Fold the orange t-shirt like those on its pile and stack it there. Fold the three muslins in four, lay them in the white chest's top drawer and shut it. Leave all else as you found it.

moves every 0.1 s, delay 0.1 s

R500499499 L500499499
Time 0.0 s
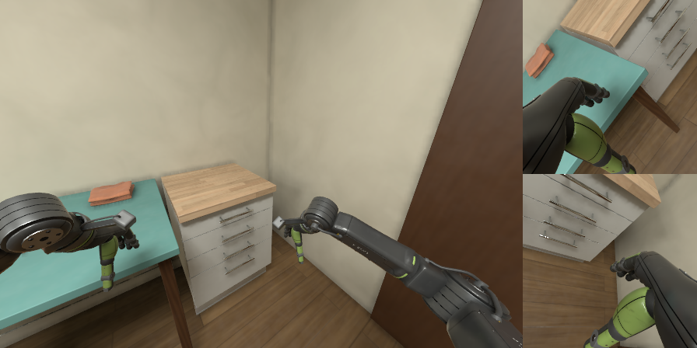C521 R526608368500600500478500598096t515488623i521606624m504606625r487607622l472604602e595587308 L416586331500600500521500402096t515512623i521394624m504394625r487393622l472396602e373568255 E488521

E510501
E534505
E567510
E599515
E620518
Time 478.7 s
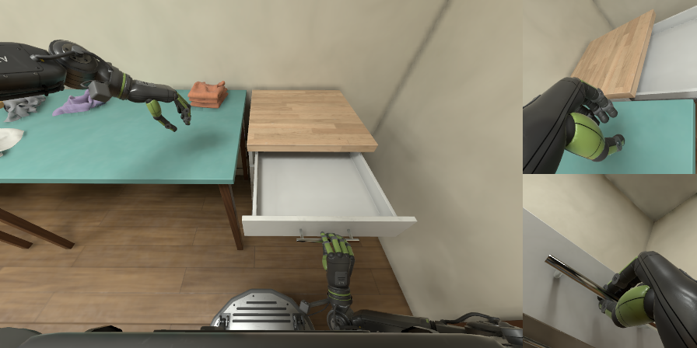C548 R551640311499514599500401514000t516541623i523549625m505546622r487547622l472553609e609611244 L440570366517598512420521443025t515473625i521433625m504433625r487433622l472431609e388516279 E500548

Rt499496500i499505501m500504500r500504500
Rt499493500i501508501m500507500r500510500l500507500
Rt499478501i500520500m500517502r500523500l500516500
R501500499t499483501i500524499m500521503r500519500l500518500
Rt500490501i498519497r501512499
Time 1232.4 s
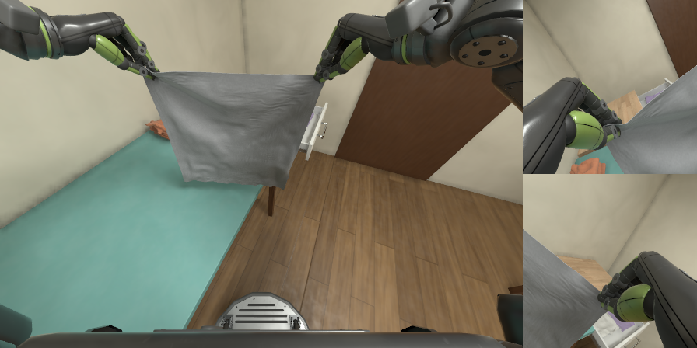C548 R528532346465583544472446579000t513544624i522548625m504548626r488547622l472549609e617542285 L440532355535583544470554422000t514460625i522449626m505449626r487453621l473451610e376558277 E500548

R483502485 L485501498
R483501485500502500500 L485501498
R484500486 L485501498500499500500
R483501486501501499500 L486501498
R483501486500502500500e487488510 L487500498
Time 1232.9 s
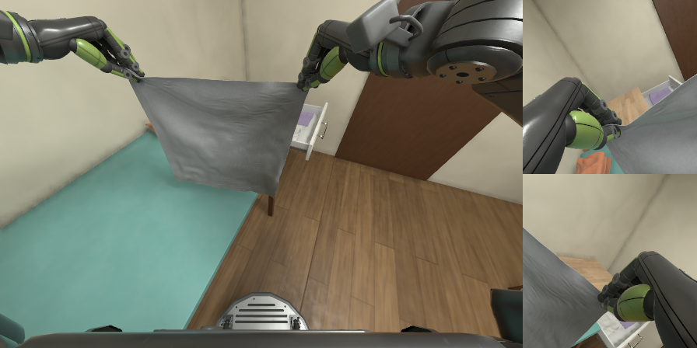C548 R519533339467583545475446580000t513544624i522548625m504548626r488547622l472549609e612538290 L431533355535583544471554421000t514460625i522449626m505449626r487453621l473451610e373559271 E500548

R484500485500502500500 L487501498
R484501485500502500500 L486501498500499500500
R483501486500502500500 L486500498
R483501486500502500500 L487501498
R482501485 L487501498
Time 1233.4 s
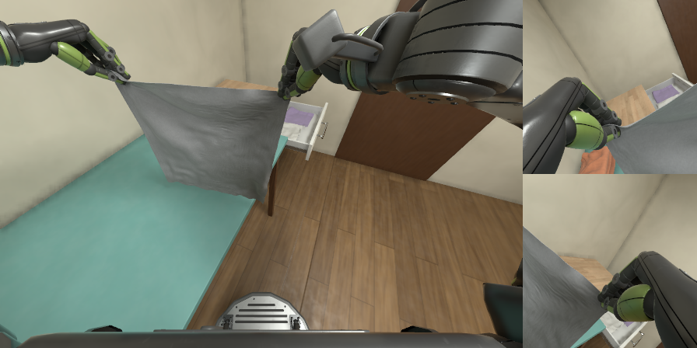C548 R509534332469583547478446581000t513544624i522548625m504548626r488547622l472549609e604532296 L423534354535583545472554421000t514460625i522450626m505449626r487453621l473451610e371559266 E500548

R481501484500502500500 L486500498500499501500
R480500483 L484500498
R478500482500502500500 L483500497500499500500
R479500483500503500500 L484500497
R480500484 L486500498
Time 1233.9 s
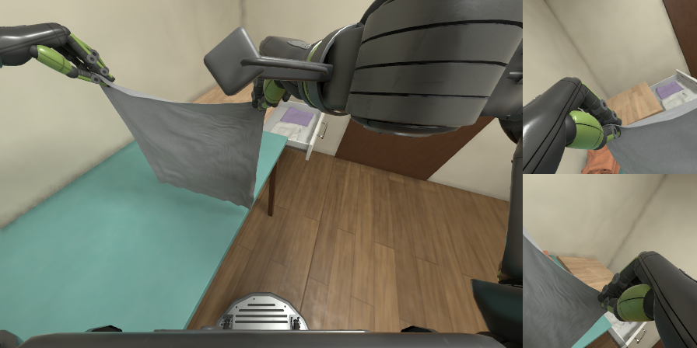C548 R499535324470583548480446582000t513544624i522548625m504548626r488547622l472549609e591525302 L415535354534583545473554420000t514460625i522450626m505449626r487453621l473451610e369558261 E500548

R484501487500502500500 L489500498
R488502489e480488502 L492501498500499500500
R493504493 L495504498
R498507496 L498506498
R500510498 L501508499
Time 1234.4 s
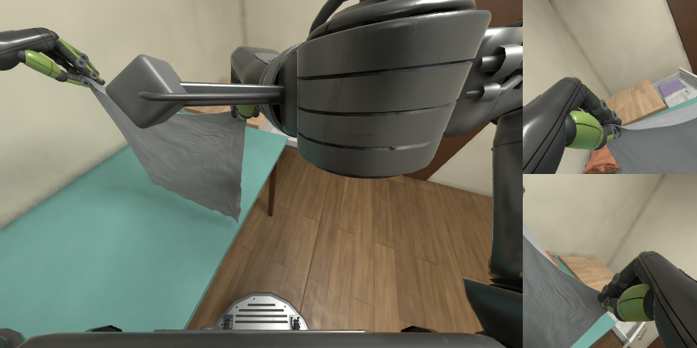C548 R490537318472583549483446582000t513544624i522548625m504548626r488547622l472549609e579519305 L409537353534583545474554420000t514460625i522450626m505449626r487453621l473451610e369558257 E500548

R501510499 L502510500
R501505499
R501501499
hold
hold
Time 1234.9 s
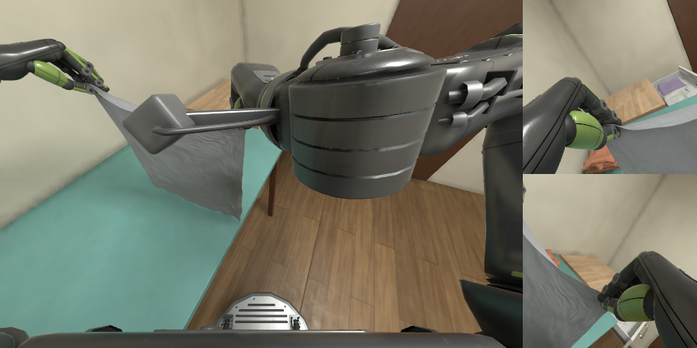C548 R490540318472583549483446582000t513544624i522548625m504548626r488547622l472549609e578520306 L409540354534583545474554420000t514460625i522450626m505449626r487453621l473451610e368558254 E500548

L502499499
hold
R502499499
R503499499
hold
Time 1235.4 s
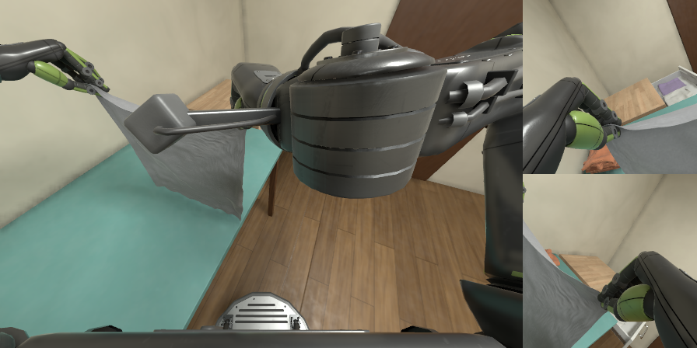C548 R490540318472583549483446582000t513544624i522548625m504548626r488547622l472549609e578520306 L409541354534583545474554420000t514460625i522450626m505449626r487453621l473451610e368558254 E500548

hold
hold
hold
hold
hold
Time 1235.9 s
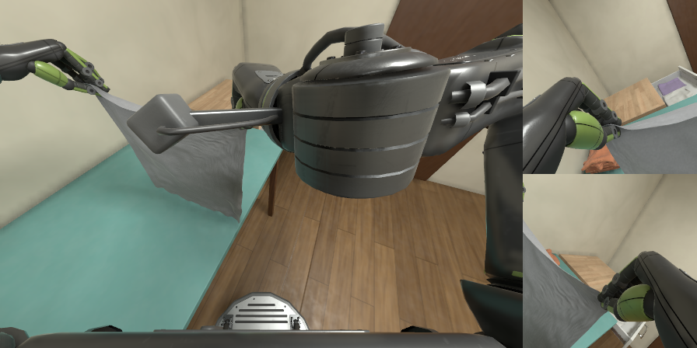C548 R491540318472583549483446582000t513544624i522548625m504548626r488547622l472549609e579521306 L409541354534583545474554420000t514460625i522450626m505449626r487453621l473451610e368558254 E500548

hold
hold
hold
hold
hold
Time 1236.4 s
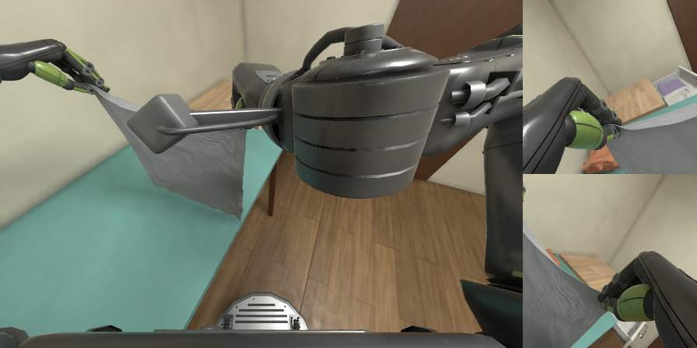C548 R491540318472583549483446582000t513544624i522548625m504548626r488547622l472549609e579521306 L409541354534583545474554420000t514460625i522450626m505449626r487453621l473451610e368558254 E500548

hold
hold
R502499499 L502500498
R503498498 L503501498
R504498497501501500500 L504502498
R504498497 L504503498
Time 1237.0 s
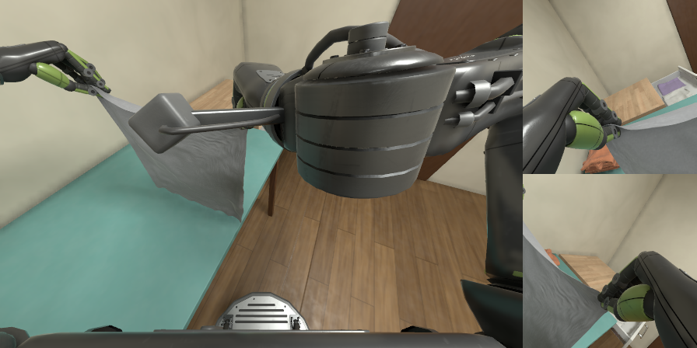C548 R491540318472583549483446582000t513544624i522548625m504548626r488547622l472549609e579521306 L409541354534583545474554420000t514460625i522450626m505449626r487453621l473451610e368558254 E500548

R504498497 L504504497
R505498498 L505504497
R505498498 L505503498
R504498498 L505503498501500501500
R503498498 L504503498
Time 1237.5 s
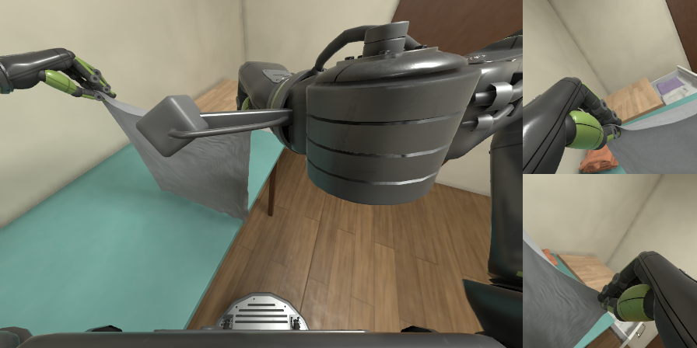C548 R493540317472582549483445582000t513544624i522548625m504548626r488547622l472549609e580520305 L411544353533582546474555420000t514460625i522450626m505449626r487453621l473451610e367557252 E500548

R503498498 L503502498
R502498498
hold
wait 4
L502498498
hold
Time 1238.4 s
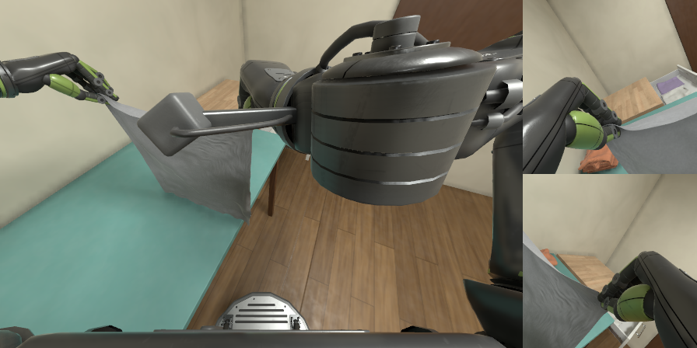C548 R493539317472582549483445582000t513544624i522548625m504548626r488547622l472549609e581520305 L412545353533582546474555421000t514460625i522450626m505449626r487453621l473451610e367557250 E500548

L502498499
hold
hold
hold
hold
R503503498 L502502498
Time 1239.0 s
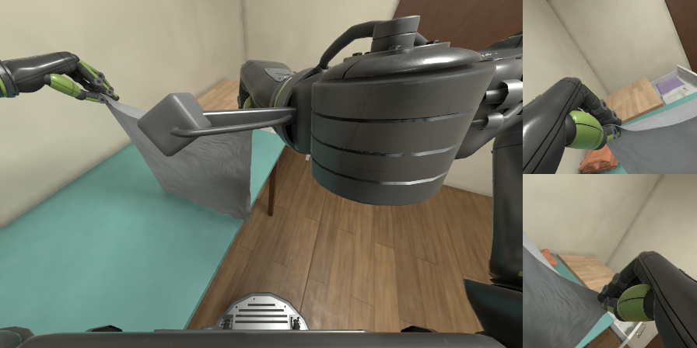C548 R493539317472582549483445582000t513544624i522548625m504548626r488547622l472549609e581520305 L412545353533582546474555421000t514460625i522450626m505449626r487453621l473451610e367557250 E500548

R505507499 L503506498
R506510500 L505509500
R506511501 L506511502499501499500
R506511504 L505511504
R506511507 L505510507501500500500
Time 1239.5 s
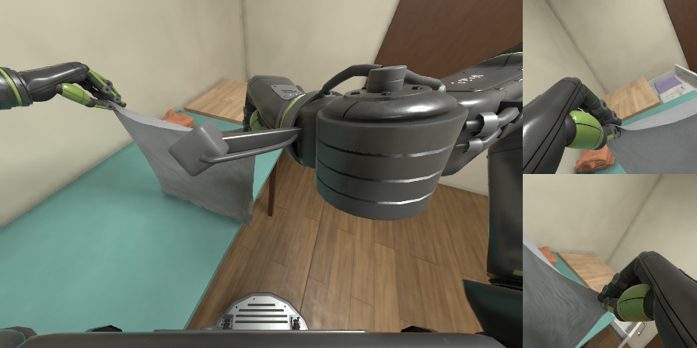C548 R495544318472582549483445582000t513544624i522548625m504548626r488547622l472549609e582523306 L414550353534583545474554420000t514460625i522450626m505449626r487453621l473451610e367556249 E500548

R506510509 L506509509
R506509510501500500500 L507509511501500500500
R506509511 L506509511
R505509511502499500500 L506508511501500500500e502505508
R505508511502500501500 L505508510502499500500e502504507
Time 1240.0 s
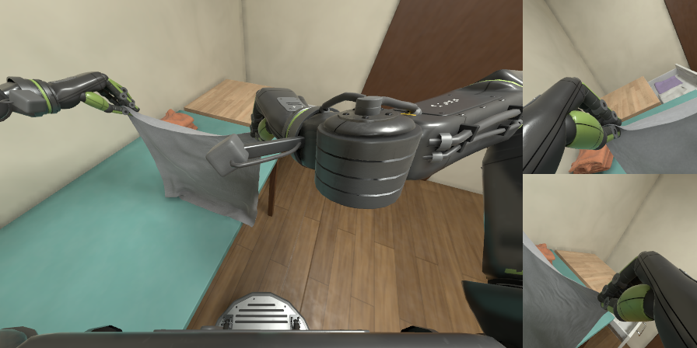C548 R498550324472582550483444581000t513544624i522548625m504548626r488547622l472549609e587529306 L416556359534582546474555421000t514460625i522450626m505449626r487453621l473451610e368561254 E500548

R506508510 L505507510
R506508510501500500500e509509498 L505508510502499499500
R506507511502500500500e509506497 L505507511
R505508510502500501500 L505508510501499500500
R505509510502500501500 L505508510502499500500
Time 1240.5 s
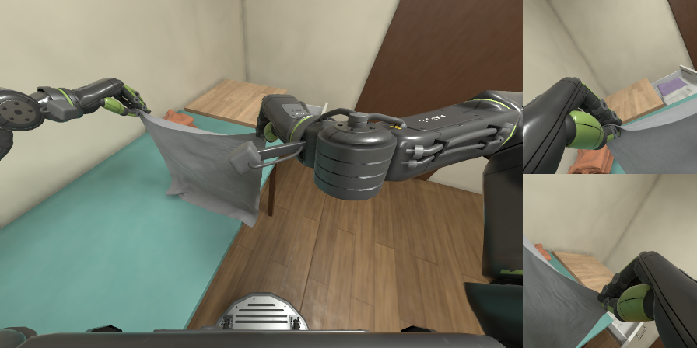C548 R500555331472580553483442580000t513544624i522548625m504548626r488547622l472549609e592535305 L419561366534580549475558422000t514460625i522450626m505449626r487453621l473451610e369564258 E500548

R505509510 L505508510
R505509510502500500500 L505509510502499500500
R505509510 L505509510502499500500
R505510509502500501500 L505509509
R505509510 L505509509501500499500
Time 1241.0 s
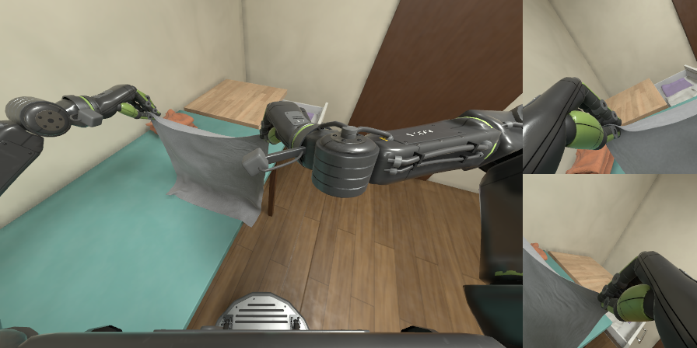C548 R502560336471579554483440578000t513544624i522548625m504548626r488547622l472549609e596541304 L421566372534579552477560424000t514460625i522450626m505449626r487453621l473451610e371568262 E500548

R505510509 L505510509502499500500
R505510509502500500500 L504510509502499500500
R505509508 L504508508
R503505505 L503505504501500500500
hold
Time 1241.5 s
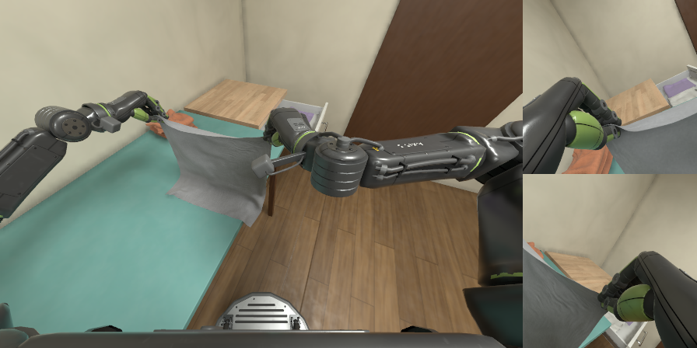C548 R504566342471577557484438576000t513544624i522548625m504548625r488547622l472549609e599547303 L423572378534577554478562425000t514460625i522450626m505449626r487453621l473451610e374572266 E500548

R501499498
L501498499
hold
hold
R503504504501500501500 L503503503501500500500
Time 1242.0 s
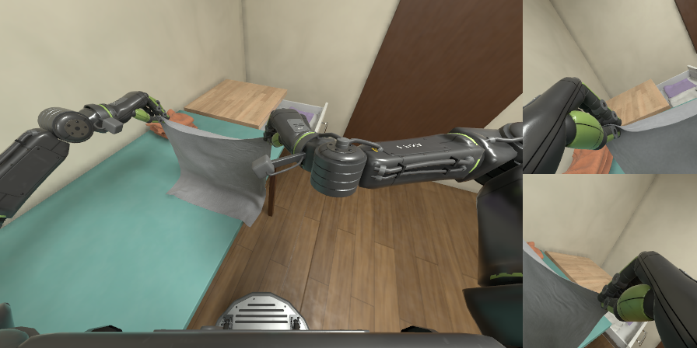C548 R504566342471577557484438576000t513544624i522548625m504548625r488547622l472549609e599547303 L423572378534577554478562425000t514460625i522450626m505449626r487453621l473451610e374573267 E500548

R504509508502500501500e505506497 L504508507
R505511509 L505511509502499499500e505508506
R505510508502500500500 L505510509
R505510508 L504509508502499500500
R504512508501500500500 L505513507502500500500
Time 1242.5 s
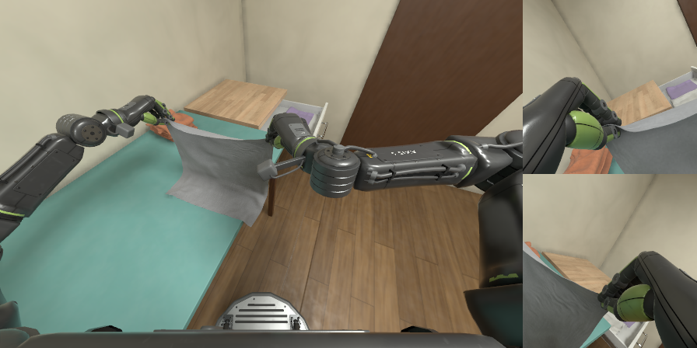C548 R506572347470575559484435575000t513544624i522548625m504548625r488547622l472549609e601550302 L424577383535575556479565426000t514460625i522450626m505449626r487453621l473451610e376576269 E500548

R504511508502500501500 L504510508
R505511508 L504510508501500500500
R505511508502500500500 L504510508502499500500
R504511508502500500500 L504511508502499499500
R504511508502501501500 L504511507502499499500
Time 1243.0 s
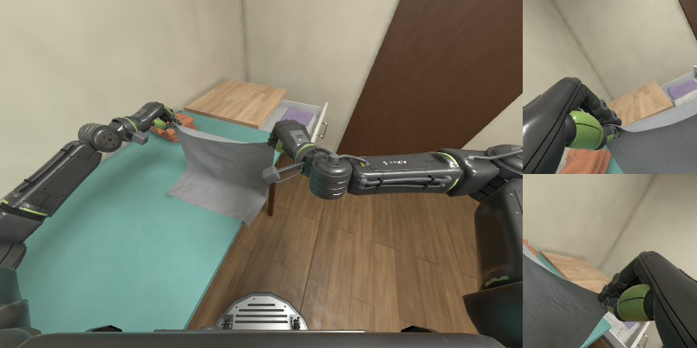C548 R508578352470573561484433572000t513544624i522548625m504548625r488547622l472549609e603556300 L426584388535573559480567428000t514460625i522450626m505449626r487453621l473451610e379580272 E500548

R504511508502500501500 L504511508502499500500
R504511508502500501500 L504511508502499500500
R504512507502500501500 L505511507502499500500
R505512507503500500500 L504511507503499500500
R505511507503500500500e501506498 L504511507
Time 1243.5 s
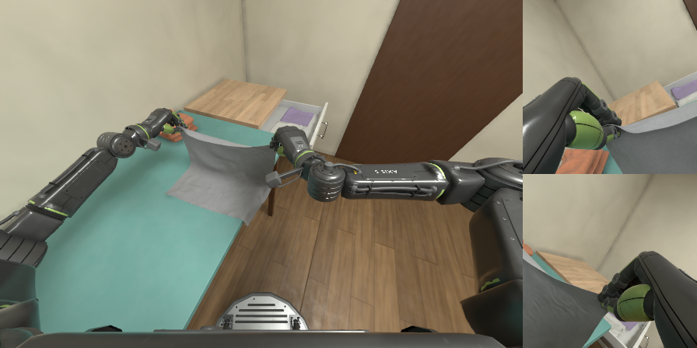C548 R509585357469571564485430570000t513544624i522548625m504548625r488547622l472549609e604562299 L428591393534571562482570431000t514460625i522450626m505449626r487453621l473451610e382585275 E500548

R504511508502500501500 L504511507502499499500
R504512508502500501500 L504511508503499499500
R504512508502500500500 L504512508502499500500
R504510508502500500500 L504509508502498500500
R505509508502500501500 L505509508
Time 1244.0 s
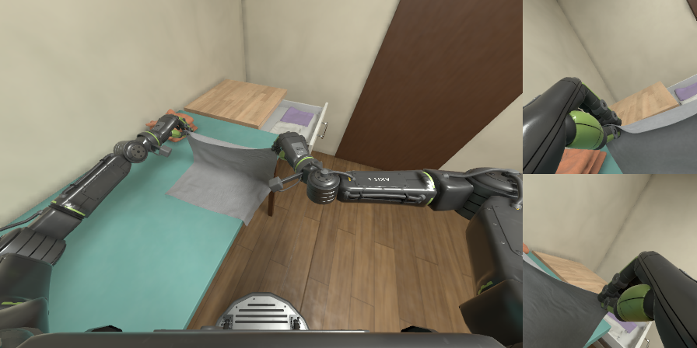C548 R511592363469568566486427567000t513544624i522548625m504548625r488547622l472549609e605566298 L430598398534568565484573433000t514460625i522450626m505449626r487453621l473451610e386588278 E500548

R505510509502500501500 L505510509502499500500
R505509510502500501500 L505508510503499499500
R505508509502500500500 L505508509
R504506507502500500500 L504506507501499500500
R503504505 L504504504
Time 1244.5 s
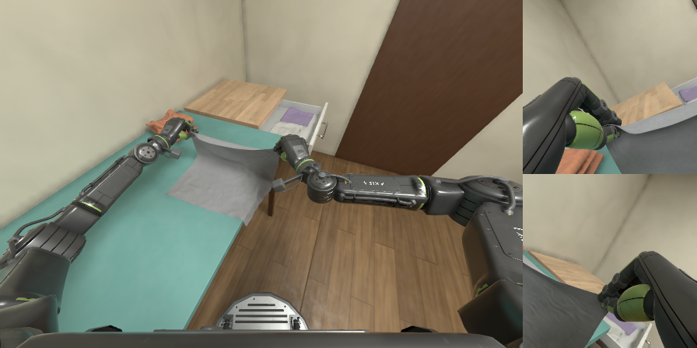C548 R513597368468565569486425565000t513544624i522548625m504548625r488547622l472549609e605570296 L432603404533565568486575435000t514460625i522450626m505449626r487453621l473451610e392592282 E500548

R502501502 L502501501
L501499499501500500500
hold
L501499499
hold
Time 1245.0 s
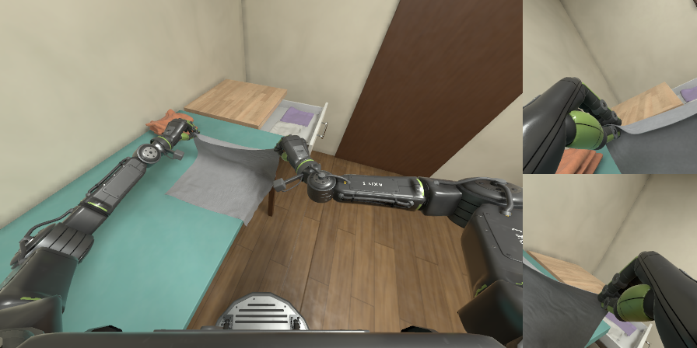C548 R514598369468565569486425564000t513544624i522548625m504548625r488547622l472549609e605572296 L432604405533565569486576436000t514460625i522450626m505449626r487453621l473451610e394594283 E500548

hold
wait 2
L500497499
R500499499e497497503
hold
R500499499
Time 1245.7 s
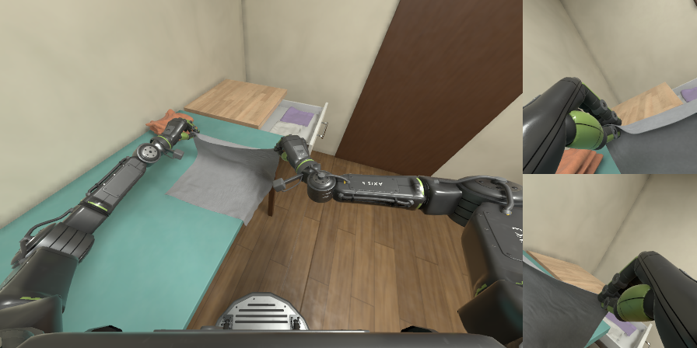C548 R514598369468565569486424564000t513544624i522548625m504548625r488547622l472549609e604571296 L432604405533565569486576436000t514460625i522450626m505449626r487453621l473451610e394594283 E500548

hold
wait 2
Le496493502
Le493487503
Le494487503
hold
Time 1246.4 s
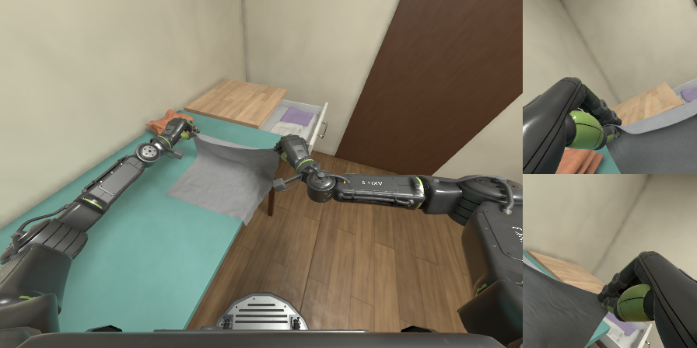C548 R514598369468565569486425564000t513544624i522548625m504548625r488547622l472549609e604571297 L432604405533564569486576436000t514460625i522450626m505449626r487453621l473451610e392591283 E500548

Le497493502
hold
hold
hold
Le499496502
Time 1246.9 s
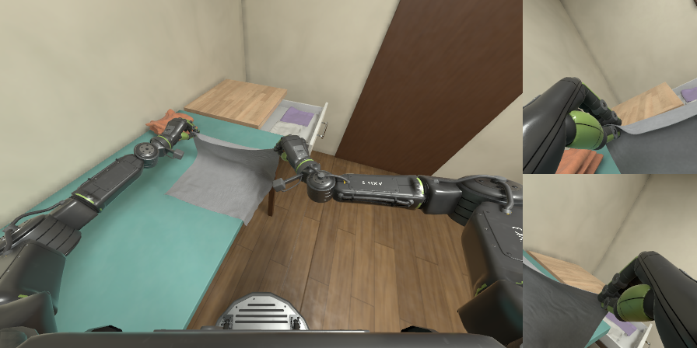C548 R514598369468565569486425564000t513544624i522548625m504548625r488547622l472549609e604570297 L432604405533565569486576436000t514460625i522450626m505449626r487453621l473451610e391587284 E500548

hold
hold
hold
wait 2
R500498497 L500497495
R499497495 L498496491499501500500
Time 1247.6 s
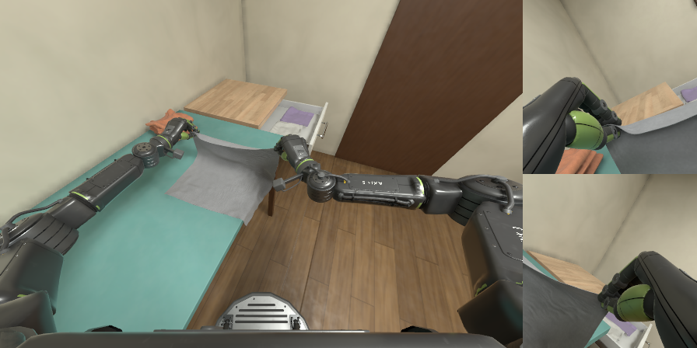C548 R514598369468565569486425564000t513544624i522548625m504548625r488547622l472549609e604570297 L432603405533565569486575436000t514460625i522450626m505449626r487453621l473451610e390586284 E500548

R498496493 L496496488
R497496492499500500500 L494496486
R497497492 L495498484
R497498491 L495497485499501500500
R496499490 L495497486
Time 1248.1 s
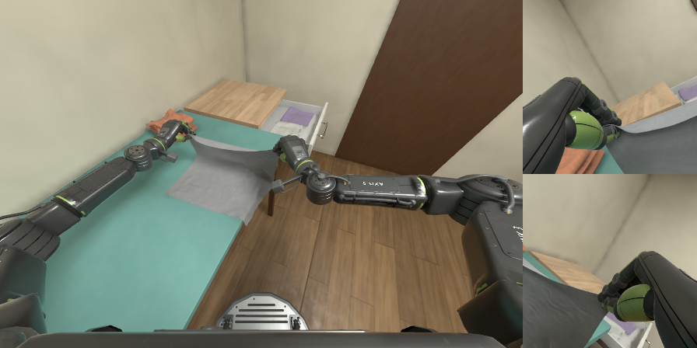C548 R512597366468565569486425565000t513544624i522548625m504548625r488547622l472549609e604570297 L430602399533565568486575435000t514460625i522450626m505449626r487453621l473451610e385584279 E500548

R496499489 L495498486
R496500488 L495500486
R496501488 L495501486
R495503486e496503502 L496502487
R494505485e495503503 L496504487
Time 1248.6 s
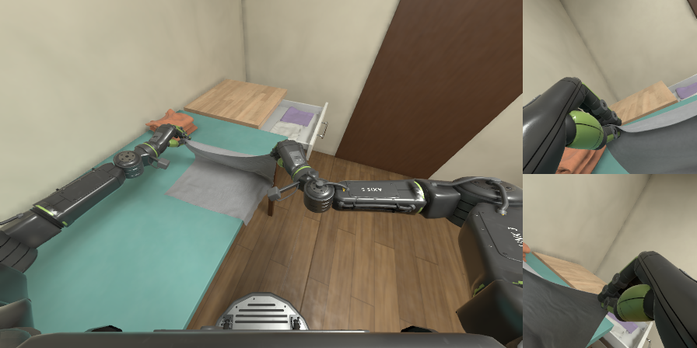C548 R510597361468565568486425565000t513544624i522548625m504548625r488547622l472549609e603572297 L427603391534566567485574435000t514460625i522450626m505449626r487453621l473451610e380582272 E500548

R494505486 L496505487
R495506486 L496505488
R496507486499501500500 L496505489
R496507487 L496505489
R495507488 L496506489
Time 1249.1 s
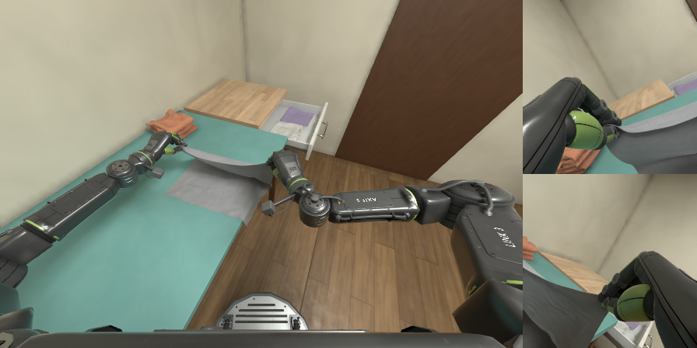C548 R507601353468566568487426565000t513544624i522548625m504548625r488547622l472549609e601575298 L424606385534566567485574435000t514460625i522450626m505449626r487453621l473451610e379586266 E500548

R495508488 L497507489
R496508488 L498507490
R496508487 L497507490500500501500
R496509488e495507501 L497507490
R496509488e495506501 L497507490
